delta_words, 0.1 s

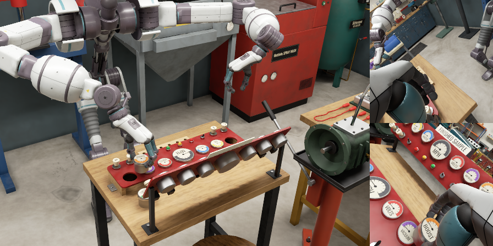R -134 864 1192, 0 100 -1, 84 -1 -55, 50, tips 21 24 153, 34 94 154, 9 94 154. L 246 774 1603, -1 100 -1, 95 1 32, 30, tips 21 -32 153, 34 -83 155, 9 -83 154. Base. Camera 1806, 1 51 86, 100 -3 0

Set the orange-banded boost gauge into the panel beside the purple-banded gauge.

R left 32 down 8 near 9 ccw 10 close 15t501516497i499492499m500492498 L right 1 down 1 tipaway 0 close 1t500499501i500500500m500500500 B500500500
